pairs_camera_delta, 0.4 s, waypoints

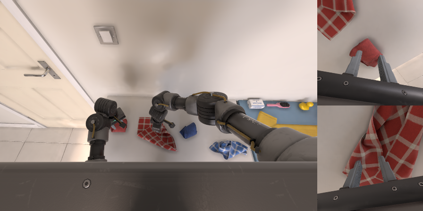R -1 139 879, 0 50 87, -26 84 -48, 38. L -230 111 788, 0 50 87, -81 51 -30, 37. Base. Head 0 60. Camera 1620, 0 -50 -87

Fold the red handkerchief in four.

R: position x=+0 y=+8 z=+13 rotation rx=+0.1 ry=-0.1 rz=+0.0 | L: position x=+0 y=+0 z=+0 | base forward=+0 left=+0 turn_left=+0.0
